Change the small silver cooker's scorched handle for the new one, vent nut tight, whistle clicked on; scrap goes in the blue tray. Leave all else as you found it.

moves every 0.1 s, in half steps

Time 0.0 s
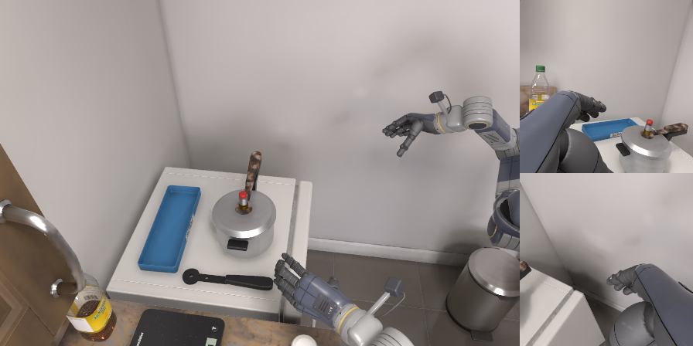C543 R595685475435575488494510599096t515488623i521606624m504606625r487607622l472604602e687692478 L522683366492555583589541481096t515512623i521394624m504394625r487393622l472396602e562743304

R501498497 L501498497
R501496497 L501496497
R501488497e498488501 L502488499e500490500
R503476497e500476500 L504476498e503478501
R504464498e500466500 L503464497e503466501
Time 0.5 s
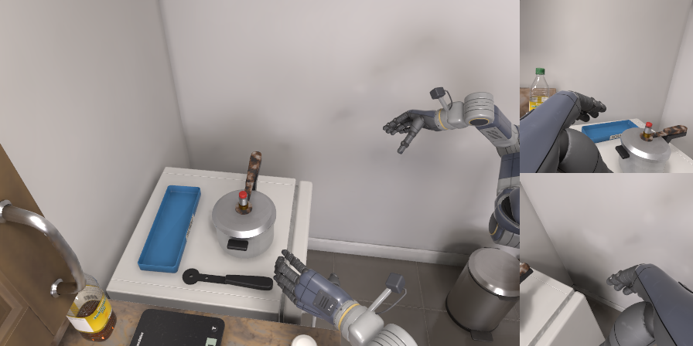C543 R595681475435575488494510599096t515488623i521606624m504606625r487607622l472604602e686690478 L522679366493555583589541481096t515512623i521394624m504394625r487393622l472396602e562740304

R504456498e498458501 L503456497e500458500
R501448497e496452500 L501448497e496452500
R501448497e496452500 L501450497e496452502
R501452497e496456502 L501454497e498456501
R501456497e498458501 L502456499e500458500
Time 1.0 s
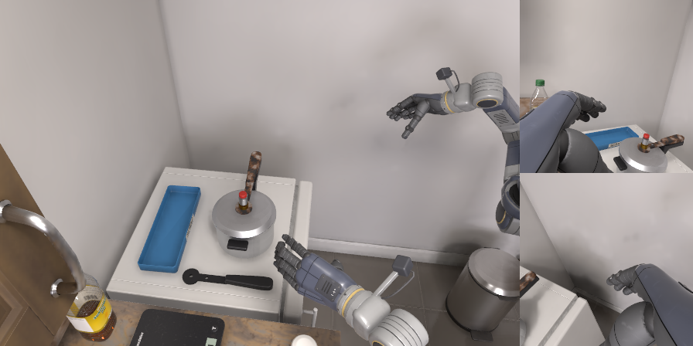C543 R595668475435575488494510599096t515488623i521606624m504606625r487607622l472604602e686677478 L522666366493555583589541481096t515512623i521394624m504394625r487393622l472396602e561727304

R502458499e500460500 L502458499e500460500
R504462498e500462500 L503462497e503464501
R503458497e498458501 L503458497e500460500
R501458497e498460501 L501458497e500460500
R501458497e498460501 L501460497e500462500
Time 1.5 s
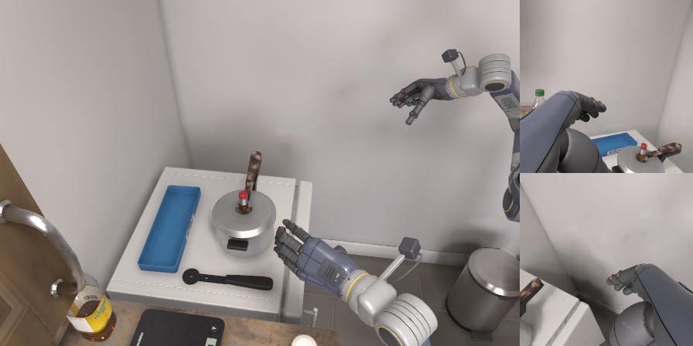C543 R595658475435575488494510599096t515488623i521606624m504606625r487607622l472604602e686666478 L522656366493555583589541481096t515512623i521394624m504394625r487393622l472396602e561715304

R501460497e498462501 L501462497e500462500
R504460498e498462501 L502460499e500462500
R504460498e498460501 L504460498e501462502
R501460497e500460500 L503460497e503462501
R501458497e498458501 L501460497e502460499
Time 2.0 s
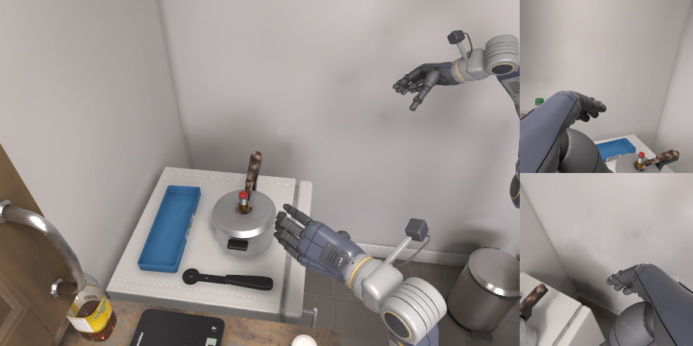C543 R595647475435575488494510599096t515488623i521606624m504606625r487607622l472604602e686654478 L523645366493555583589541481096t515512623i521394624m504394625r487393622l472396602e561704304

R503458497e498460501 L501460497e502460499
R503466497e501464502 L503464497e504466500
R501476497e503472501 L503474497e504476500
R502486499 L502486499e503488501
L502496499
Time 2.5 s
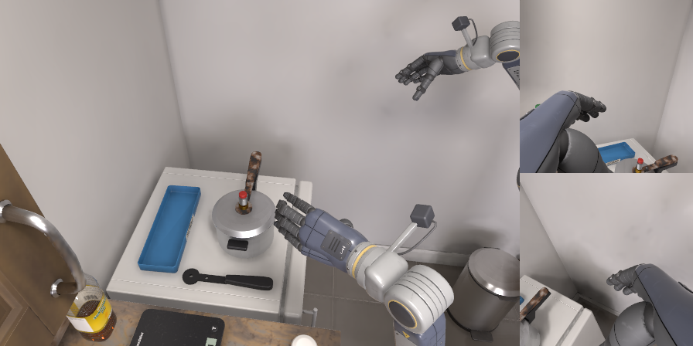C543 R595639475435575488494510599096t515488623i521606624m504606625r487607622l472604602e687646478 L522637366492555583589541481096t515512623i521394624m504394625r487393622l472396602e562696304

hold
hold
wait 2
R503498497e486512508
Re464528517
Re448538522
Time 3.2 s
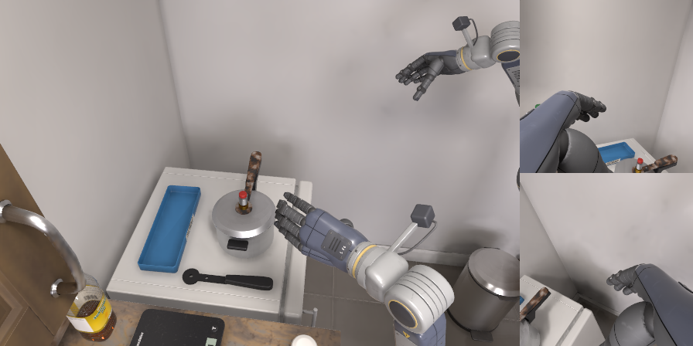C543 R595639475435575488494510599096t515488623i521606624m504606625r487607622l472604602e683649479 L523637366492555583589541481096t515512623i521394624m504394625r487393622l472396602e562696304

Re441540521
Re452530514
hold
hold
hold
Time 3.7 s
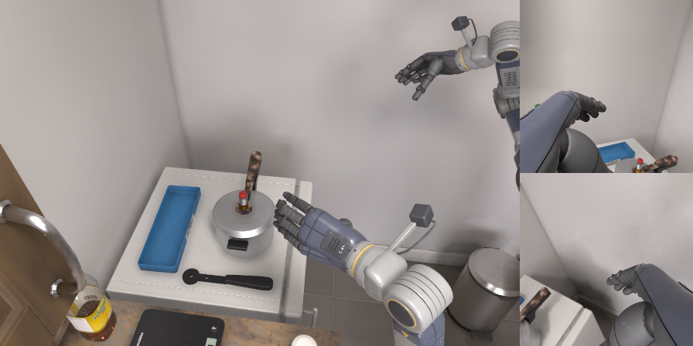C543 R595639475435575488494510599096t515488623i521606624m504606625r487607622l472604602e674655482 L522637366493555583589541481096t515512623i521394624m504394625r487393622l472396602e562696304

B502499501
B507495502
B516489505
B525483508
B533477511
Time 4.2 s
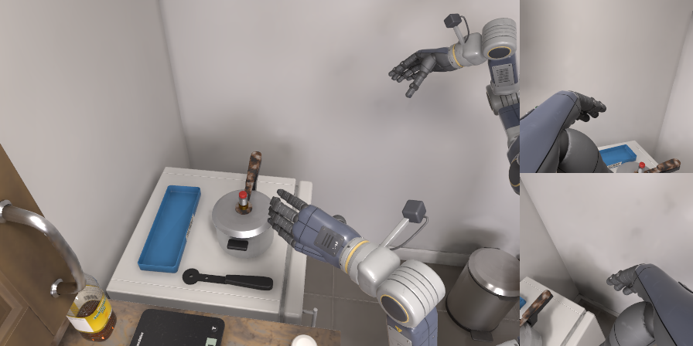C543 R591638478435575488493509599096t515488623i521606624m504606625r487607622l472604602e667655489 L520636368491554584589541482096t515512623i521394624m504394625r487393622l472396602e558696309

B540472512
B545469514
B549467516
B552465517
B554464517
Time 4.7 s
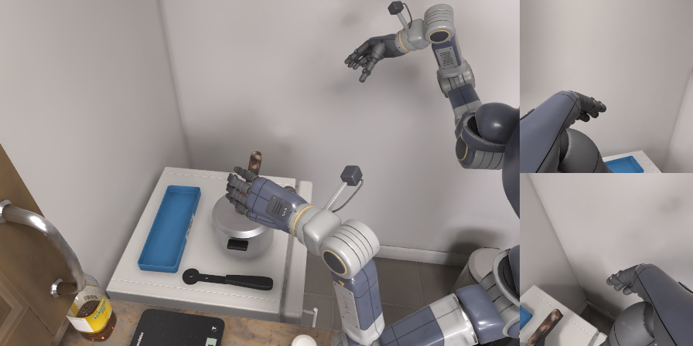C543 R562639500436575484487510599096t515488623i521606624m504606625r487607622l472604602e640655513 L498637387487555583590541488096t515512623i521394624m504394625r487393622l472396602e541696327

B554464517
B552465516
B549467515
B544470514
B538473513
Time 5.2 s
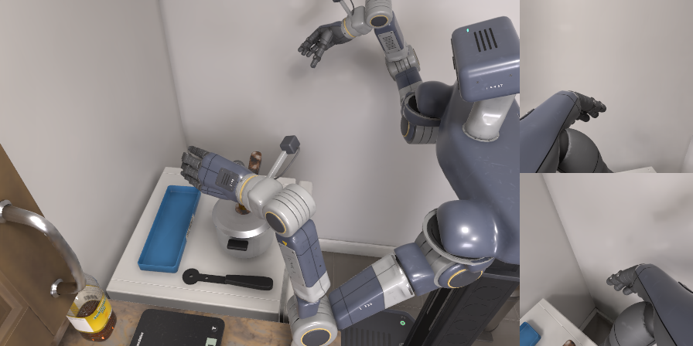C543 R531639521437575480481510598096t515488623i521606624m504606625r487607622l472604602e609655538 L474637404482555582591541493096t515512623i521394624m504394625r487393622l472396602e522696346

B531478511
B524484508
B516489505
B507495502
hold
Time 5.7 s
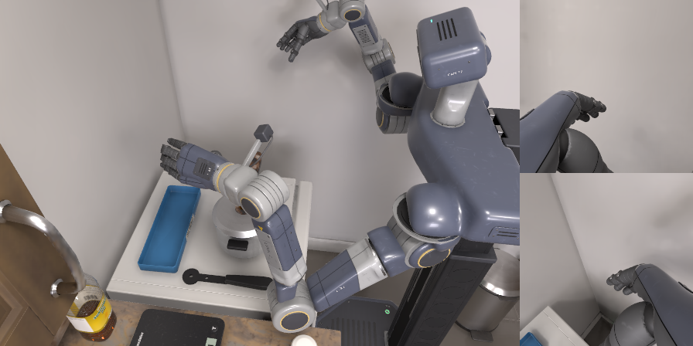C543 R518639529438575478478510597096t515488623i521606624m504606625r487607622l472604602e596655548 L464637410479555581591541496096t515512623i521394624m504394625r487393622l472396602e514696354

hold
hold
hold
hold
E499505
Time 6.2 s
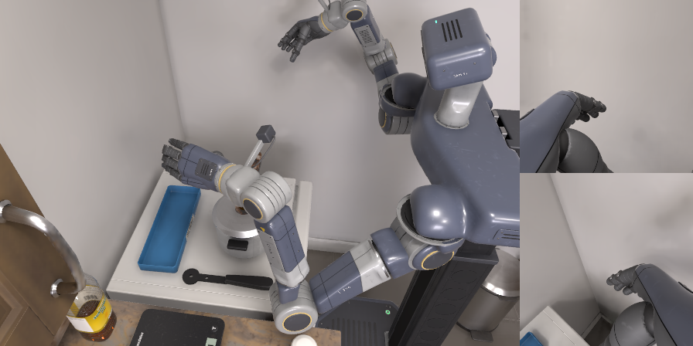C543 R519639528438575478478510597096t515488623i521606624m504606625r487607622l472604602e596655548 L465637409479555581591541496096t515512623i521394624m504394625r487393622l472396602e514696354

L503498497 E498526
R507496496 E495558
E492586
E491600
E492593
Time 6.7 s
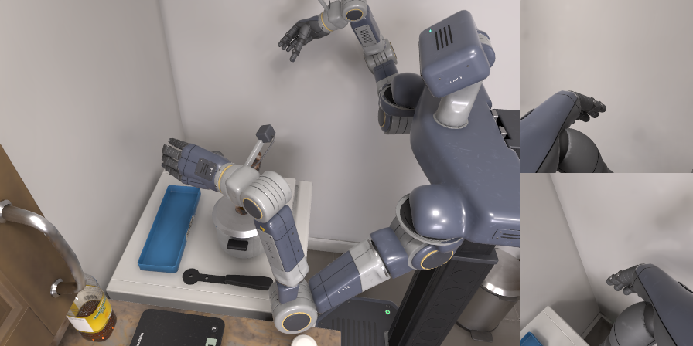C543 R519639528438575478478510597096t515488623i521606624m504606625r487607622l472604602e596655548 L465637409479555581591541496096t515512623i521394624m504394625r487393622l472396602e514696354

E494567
hold
hold
hold
hold
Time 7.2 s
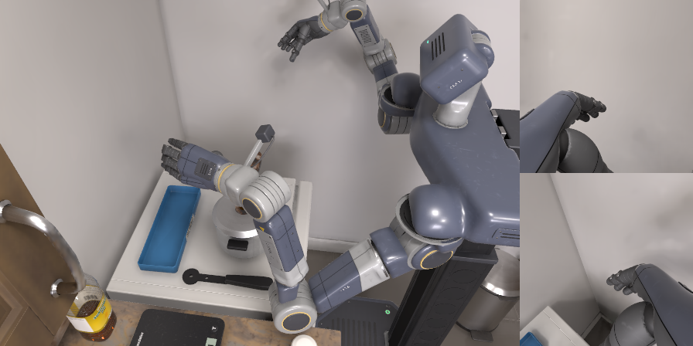C543 R519639528438575478478510597096t515488623i521606624m504606625r487607622l472604602e596655548 L465637409479555581591541496096t515512623i521394624m504394625r487393622l472396602e514696354

hold
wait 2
Le503498482
Le508492456
Le513486438
Le514480435
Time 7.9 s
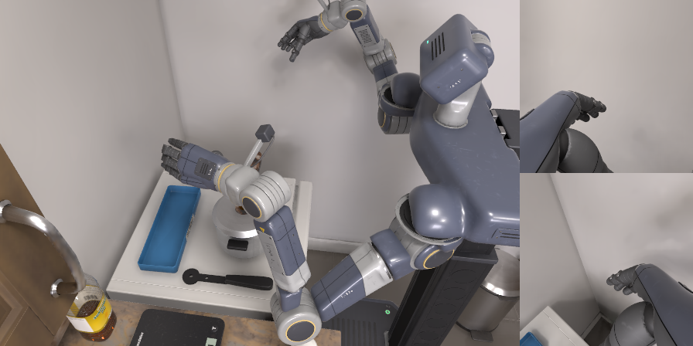C543 R519639528438575478478510597096t515488623i521606624m504606625r487607622l472604602e596655548 L465637409479555581591541496096t515512623i521394624m504394625r487393622l472396602e515694345

Le516478437
Le519474438
Le516474449
hold
hold
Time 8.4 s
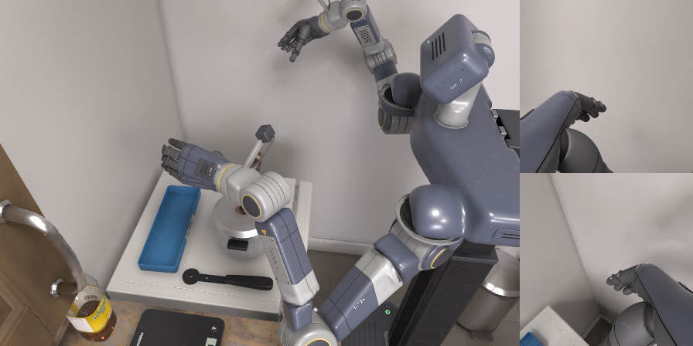C543 R519639528438575478478510597096t515488623i521606624m504606625r487607622l472604602e596655548 L465637409479555581591541496096t515512623i521394624m504394625r487393622l472396602e519688332

hold
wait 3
Li501500500r500507501l500501500
Li502500500m501500500r500533498l502518507
Lm502500500r502561474l505549500
Li502500500r502553453l507561474
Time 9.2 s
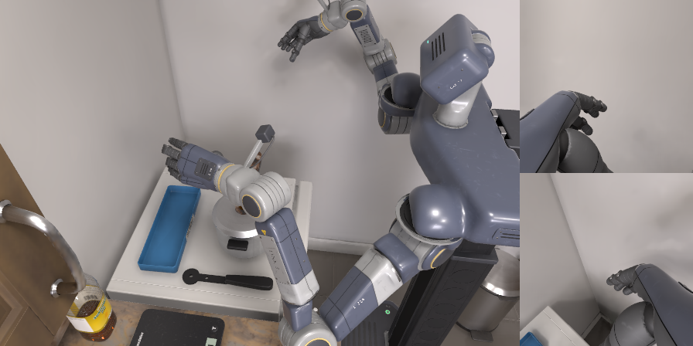C543 R519639528438575478478510597096t515488623i521606624m504606625r487607622l472604602e596655548 L465637409479555581591541496096t515512623i523395624m505394625r486433616l474420609e519688332

Lr504527453l505542452
Ll503514463
Lr500501492l500500482
Lr500500498l500499496
Lr500500498l500499497
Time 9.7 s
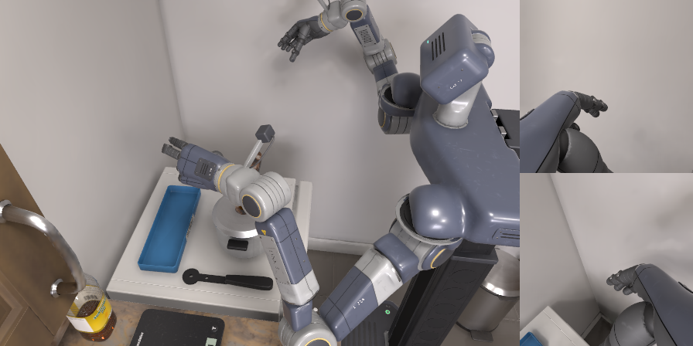C543 R519639528438575478478510597096t515488623i521606624m504606625r487607622l472604602e596655548 L465637409479555581591541496096t515512623i524395624m506394625r490460569l478462561e519688332

Ri501500500r500494501l500499500 Lr500500498
Ri502500500m501500500r500467498l502482507 Lr500500498
Rm502500500r502439474l505451500 Lr500500498
Ri502500500m502500500r502447453l507439474
Rr504473453l505458452
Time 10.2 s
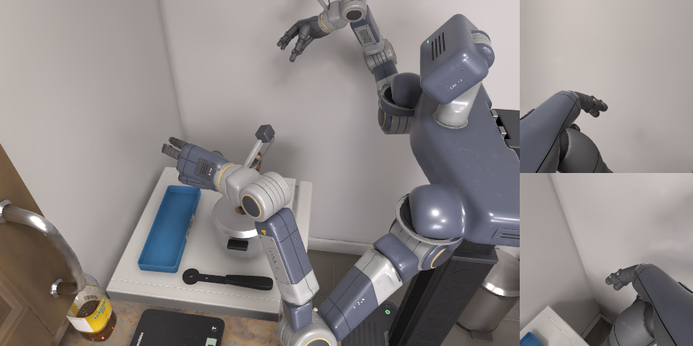C543 R519639528438575478478510597096t515488623i524605624m506606625r490542585l478543589e596655548 L465637409479555581591541496096t515512623i524395624m506394625r490460566l478461560e519688332

Rl503486463
Rr500499492l500500482
Rr500500498l500501496
R501502496502496499500r500500498l500501497e506500500 L504502501498502499500t500493501i500510501m500507500
R499508490505488496500r500500498e518494499 L506508505491508498500t500488501i500515501m500512500
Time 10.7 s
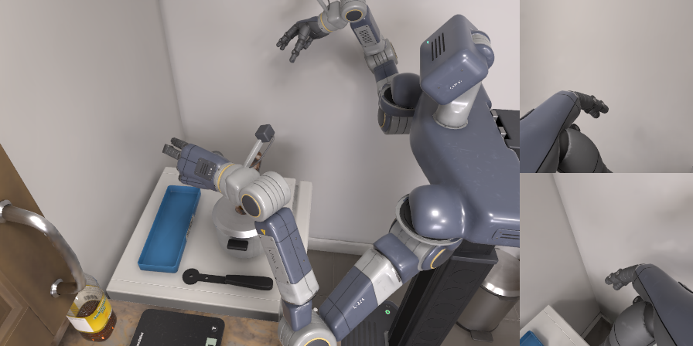C543 R519639528438576478477510597096t515488623i524605624m506606625r490540569l478539561e597655548 L465637409480555581591540495096t515510624i524398625m506396625r490460566l478461560e519688332

R499516484508480491500r500500498e527490498 L507520515485516498500t500487501i500513500m500512500
R496528472510472491500r500500498l501500500e534490496 L509534524479522498500t500488500i500511500m500512500
R493538464512468490500e541492496 L514546531474524497500t500487500i500512500m500512500
R494546458512468490500e522500498 L517554537474524497500t500488500i500511500m500512500
R492552452512468492500 L519558542475524499500t500495500i500505500m500510500
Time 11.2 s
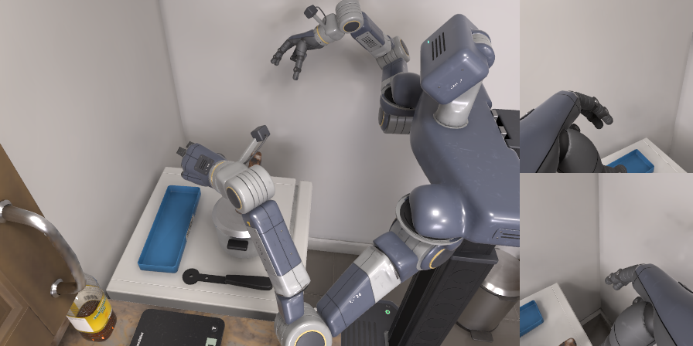C543 R517648520452583471453504588096t515488623i524605624m506606625r490540567l479539560e605653547 L468648416497571570589535469056t515489624i524420625m506417625r490460566l478461560e517686333

R491556448512466492500 L518562545475524499500t500497500i500503500m501505500
R488558447514466492500 L518566545473526502500t500497500i500501500m501503500e490498516
R488560445515468493500 L520566546474526504500t500501500m500501500
R491560442515468495500 L522566546475524506500t500492499i499505499m500505499r500500499l501500499
R492560440516466497500e482526501 L524566545475524506500t500498500i499500500m500501500r500499500l501500500
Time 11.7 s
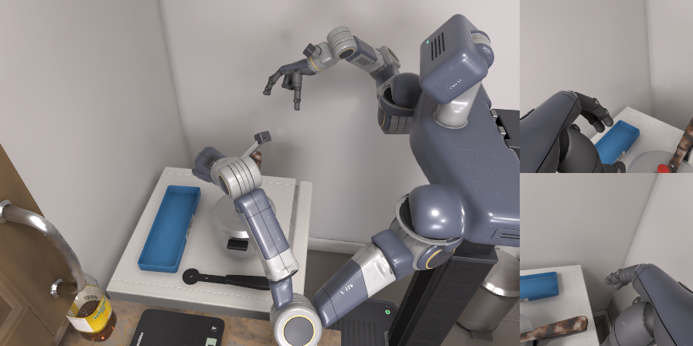C543 R514667503469590471425496566096t515488623i524605624m506606625r490540566l479539560e599662548 L474670430510588547575524439043t515483624i523425625m506425625r490460566l479461559e514686339

R490562440516466497500e480526502 L522568546475524506500i500499500m500499500
R490562440516468497500e465536500 L523568548475524507500
R490562440515468500500 L523566548476524509500
R489564441515468502500 L522564546476524511500
R491564442517468501500 L521562544479524513500
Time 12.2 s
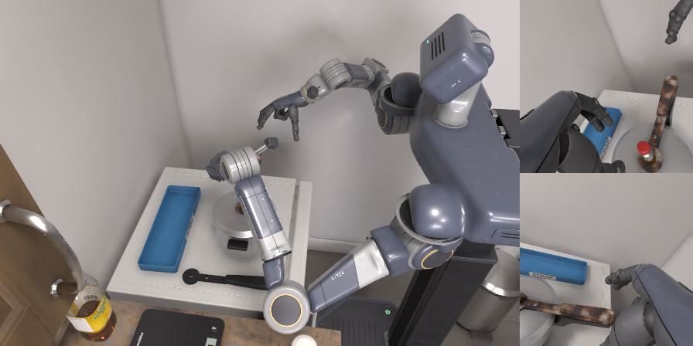C543 R511686487478595477408489538096t515488623i524605624m506606625r490540566l479539560e591671547 L480689442510597521557512418046t515484624i524423625m506423625r490459566l479461560e511686348

R492562440516468504500 L523560541479524513500
R492562440516468504500 L521554535479524513500e488490531
R491560442516466506500 L517542528481522512500
R492560444514466506500e476524490 L513530521484518511500
R494558445514468506500e476524490 L508518512488514510500
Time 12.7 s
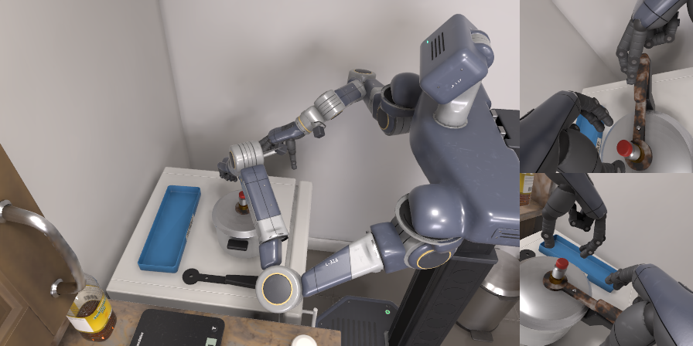C543 R508704472481597485402481505096t515488623i524605624m506606625r490540566l479539560e583678545 L484702450502600502538501407046t515484624i524423625m506423625r490459566l479461560e508684356

R495554447513468509500e480526489 L506508505493508506500
R493552450513468509500e483526491 L504502501499504502500
R495546456514468511500e487518491
R498536465512470511500
R499526475509476508500
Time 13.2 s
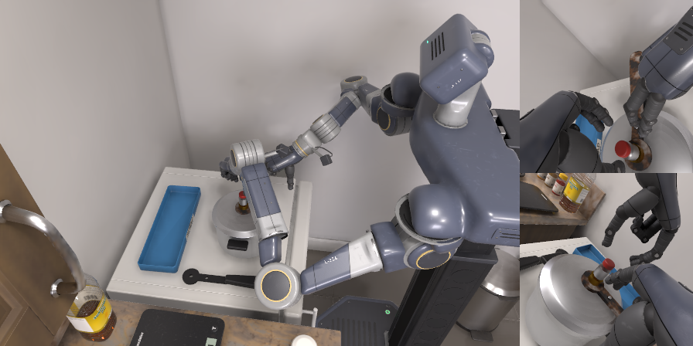C543 R506716461476597490406474476096t515488623i524605624m506606625r490540566l479539560e579684542 L484702451500600500535500406046t515484624i524423625m506423625r490459566l479461560e507683357

R500516485506482507500
R501508489503488503500
R501502496501496502500 L501498498
hold
hold
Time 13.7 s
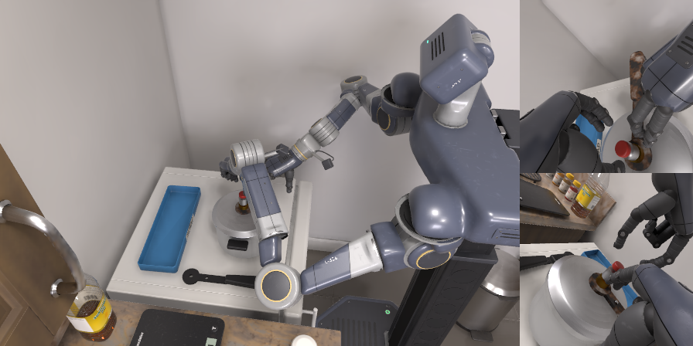C543 R506718459474596490410472466096t515488623i524605624m506606625r490540566l479539560e580684542 L484702451500600500535500406046t515484624i524423625m506423625r490459566l479461560e507684357

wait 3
R505498496 L505498496
hold
R503498497
hold
hold
R499522498 L499518498t500499500
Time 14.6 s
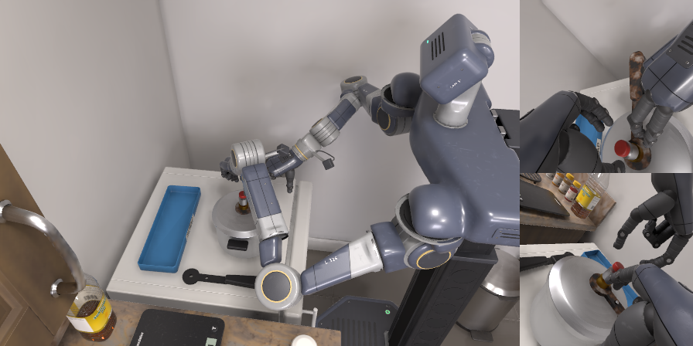C543 R506718459474596490410472467096t515488623i524605624m506606625r490540566l479539560e580684542 L484702451500600500535500406046t515484624i524423625m506423625r490459566l479461560e507684357

R499542496 L499540498t500495500i500502500m500502500r500500499
R501544496 L499546498t500499500i500500501m500501500r500501500
R501538498 L501544498i500501500
R502532499 L501540498
R504526501 L501532498t500496500i500505500m500504500
